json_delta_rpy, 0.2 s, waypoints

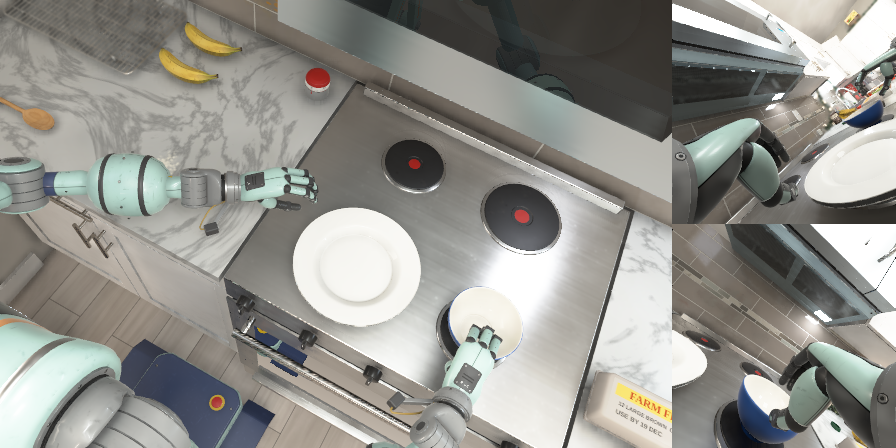R 483 -578 113, 64 -6 -77, 76 -9 64, 36, tips 15 21 124, 21 72 125, 4 72 125, -12 73 122. L 596 -166 103, 43 -61 -67, -39 55 -74, 32, tips 15 -24 124, 21 -70 125, 4 -70 125, -12 -71 122. Camera 80 -403 1079, 45 14 -88, 46 -88 10

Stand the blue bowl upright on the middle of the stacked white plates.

{"right": {"position": {"x": 6.6, "y": -2.0, "z": -29.5}, "rotation": {"roll": -0.1, "pitch": 0.0, "yaw": 0.0}, "grip": 0.30, "thumb": {"thumb_x": 0.0, "thumb_y": 4.0, "thumb_z": 0.0}, "index": {"index_x": 0.0, "index_y": -5.0, "index_z": 0.0}, "middle": {"middle_x": 0.0, "middle_y": -5.0, "middle_z": 0.0}, "ring": {"ring_x": 0.0, "ring_y": -5.0, "ring_z": 0.0}}, "left": {"position": {"x": 0.1, "y": -0.1, "z": 0.0}, "thumb": {"thumb_x": 0.0, "thumb_y": -0.2, "thumb_z": 0.2}, "index": {"index_x": 0.0, "index_y": 0.3, "index_z": -0.3}, "middle": {"middle_x": 0.0, "middle_y": 0.1, "middle_z": 0.0}, "ring": {"ring_x": 0.0, "ring_y": 0.1, "ring_z": 0.0}}}
